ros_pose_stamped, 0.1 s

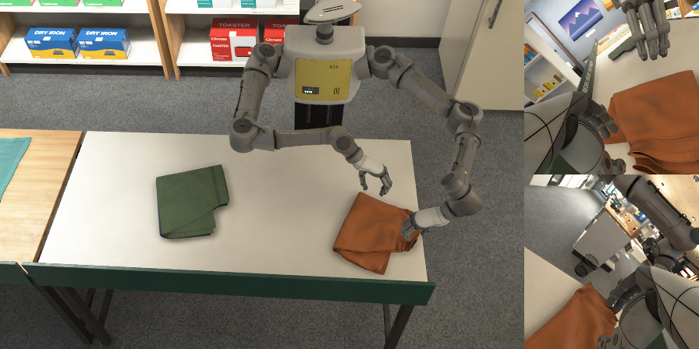R 572 194 155, 23 10 -97, 23 96 16, 44, tips 14 21 134, 25 80 136, 7 81 136, -11 81 131. L 728 330 118, 2 -10 -99, -16 98 -10, 40, tips 14 -23 134, 25 -79 136, 6 -79 136, -11 -79 131. Base. Camera 1702 -54 1693, -60 -8 -79, -8 100 -4
right_pose: {position: {x: 0.5717, y: 0.1944, z: 0.1552}, orientation: {x: 0.127, y: 0.984, z: 0.066, w: 0.111}}
right_gripper: {position: 0.0440}
right_thumb: {thumb_x: 0.0137, thumb_y: 0.0206, thumb_z: 0.1336}
right_index: {index_x: 0.0247, index_y: 0.0804, index_z: 0.1355}
right_middle: {middle_x: 0.0065, middle_y: 0.0811, middle_z: 0.1356}
right_ring: {ring_x: -0.0114, ring_y: 0.0813, ring_z: 0.1313}
left_pose: {position: {x: 0.7278, y: 0.3300, z: 0.1178}, orientation: {x: -0.082, y: 0.995, z: -0.051, w: 0.006}}
left_gripper: {position: 0.0398}
left_thumb: {thumb_x: 0.0140, thumb_y: -0.0228, thumb_z: 0.1339}
left_index: {index_x: 0.0247, index_y: -0.0786, index_z: 0.1357}
left_middle: {middle_x: 0.0063, middle_y: -0.0789, middle_z: 0.1355}
left_ring: {ring_x: -0.0113, ring_y: -0.0790, ring_z: 0.1311}
base: {forward: 0.0000, left: 0.0000, turn_left: 0.000}

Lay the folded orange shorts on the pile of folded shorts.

right_pose: {position: {x: 0.5446, y: 0.1749, z: 0.1397}, orientation: {x: 0.167, y: 0.985, z: 0.024, w: 0.035}}
right_gripper: {position: 0.0433}
right_thumb: {thumb_x: 0.0139, thumb_y: 0.0207, thumb_z: 0.1336}
right_index: {index_x: 0.0245, index_y: 0.0812, index_z: 0.1355}
left_pose: {position: {x: 0.7277, y: 0.3302, z: 0.1169}, orientation: {x: -0.082, y: 0.995, z: -0.051, w: 0.006}}
left_gripper: {position: 0.0396}
left_thumb: {thumb_x: 0.0141, thumb_y: -0.0222, thumb_z: 0.1340}
left_index: {index_x: 0.0247, index_y: -0.0784, index_z: 0.1356}
left_middle: {middle_x: 0.0064, middle_y: -0.0795, middle_z: 0.1349}
left_ring: {ring_x: -0.0112, ring_y: -0.0791, ring_z: 0.1311}
base: {forward: -0.0002, left: 0.0000, turn_left: 0.000}
